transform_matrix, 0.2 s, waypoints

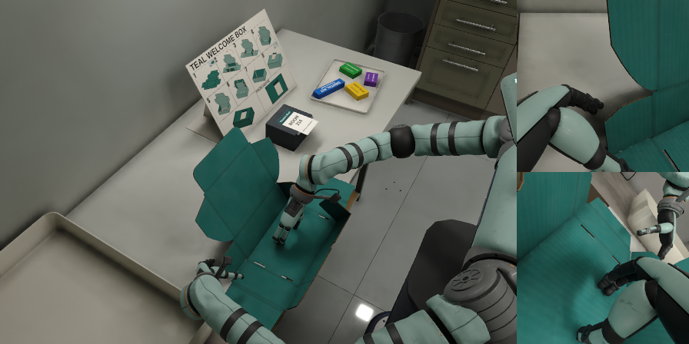R 501 96 860, 6 0 -100, 17 98 1, 52, tips 11 7 104, 18 71 105, 4 71 105. L 582 284 882, -26 -70 -66, -95 8 29, 81, tips 12 10 103, 18 -88 105, 4 -90 106. Base. Camera 215 733 1860, 35 -58 -73, -86 -51 0
right matrix: -0.983 0.173 0.058 0.501 0.173 0.985 0.001 0.096 -0.057 0.011 -0.998 0.860; gripper: 0.052; thumb: 0.011 0.007 0.104; index: 0.018 0.071 0.105; middle: 0.004 0.071 0.105
left matrix: 0.152 -0.952 -0.265 0.582 -0.710 0.081 -0.699 0.284 0.687 0.294 -0.664 0.882; gripper: 0.081; thumb: 0.012 0.010 0.103; index: 0.018 -0.088 0.105; middle: 0.004 -0.090 0.106
base: 0.000 0.000 0.000

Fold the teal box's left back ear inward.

right matrix: -0.983 0.176 0.050 0.503 0.176 0.984 0.011 0.094 -0.047 0.020 -0.999 0.850; gripper: 0.051; thumb: 0.015 0.008 0.105; middle: 0.004 0.071 0.106
left matrix: 0.149 -0.950 -0.274 0.583 -0.717 0.086 -0.692 0.284 0.681 0.299 -0.669 0.882; gripper: 0.080; thumb: 0.013 0.010 0.103; index: 0.018 -0.089 0.104; middle: 0.004 -0.091 0.105
